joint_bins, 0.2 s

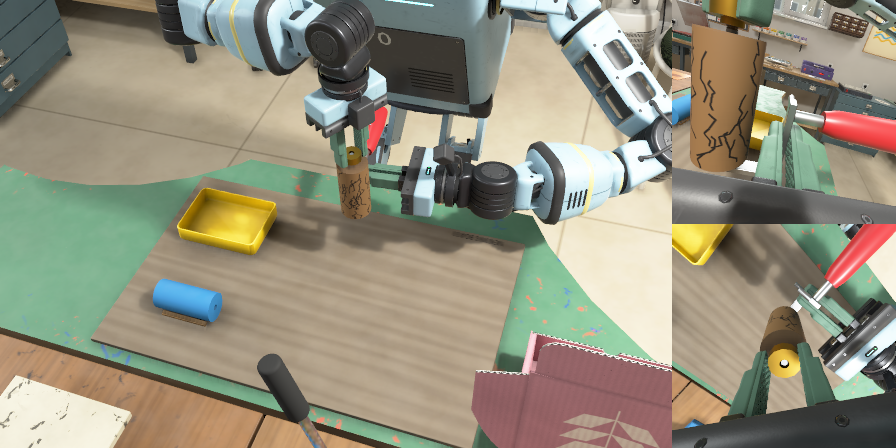R joints 126 3 -82 79 -78 100 -161, 473 48 245, -2 1 -100, -85 53 2, 27. L joints 61 51 -56 119 139 -28 102, 418 44 153, 10 -99 0, -99 -10 3, 5. Torso joints 431. Base. Camera 1274 377 991, -63 -29 -72, -35 93 -7

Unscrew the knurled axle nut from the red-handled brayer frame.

131 129 124 129 131 125 211 98 128 128 128 128 128 128 128 0 128 128 128 128
